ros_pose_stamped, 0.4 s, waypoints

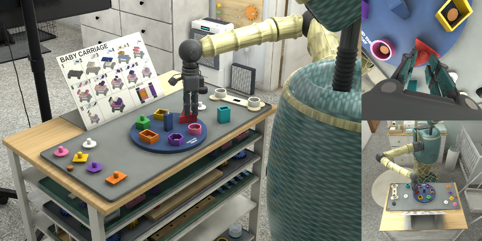R 609 -400 73, 0 0 -100, 48 -88 0, 30. Base. Camera -17 1060 871, 37 -80 -47, -91 -41 -2
pose: {position: {x: 0.6093, y: -0.4002, z: 0.0728}, orientation: {x: -0.969, y: -0.247, z: -0.002, w: 0.002}}
gripper: {position: 0.0298}
base: {forward: 0.0000, left: 0.0000, turn_left: 0.000}

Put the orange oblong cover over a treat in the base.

pose: {position: {x: 0.6092, y: -0.3974, z: 0.0953}, orientation: {x: -0.969, y: -0.247, z: -0.002, w: 0.001}}
gripper: {position: 0.0297}
base: {forward: 0.0001, left: -0.0002, turn_left: 0.000}
